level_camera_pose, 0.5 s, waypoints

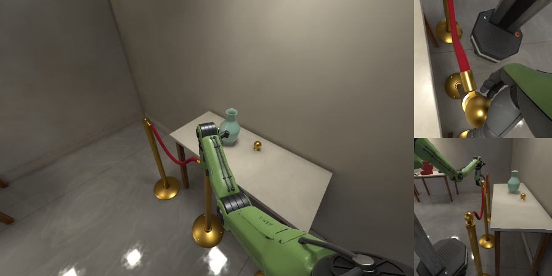R 9 604 495, -5 80 60, 2 60 -80, 68, tips 15 7 125, 24 92 126, 6 88 125, -10 40 66. Base. Camera 1546, 0 67 74, 100 0 0
R502651374495580560502560420068t500500500i500500500m500500500r500500500 B500500500

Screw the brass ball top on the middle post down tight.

R502651374495580560502560420064t500501500i500495499m500498500r500501500
